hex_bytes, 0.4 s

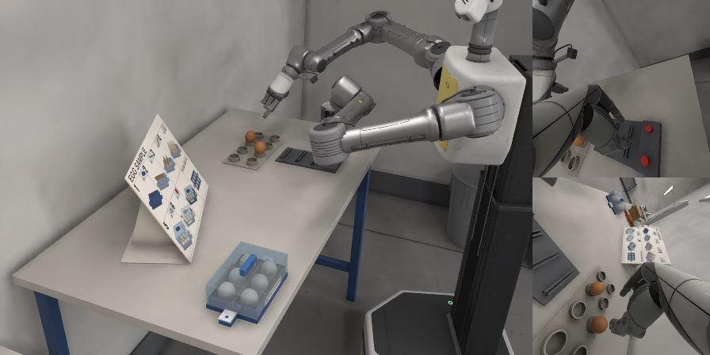R 19 783 1927, -42 90 14, -39 -3 -92, 30, tips 13 19 134, 16 83 135, 7 47 80, -11 43 71. L 243 810 1805, -2 100 3, 26 3 -96, 14, tips 15 -30 134, 16 -72 136, 7 -47 80, -11 -43 71. Base. Camera 936, 0 48 88, 100 -1 0

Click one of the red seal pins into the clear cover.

800805800800800800B598008008008008008008008008008008008008E3751AAA7FB80880FDF3800800800800800800800800800800800800800800800
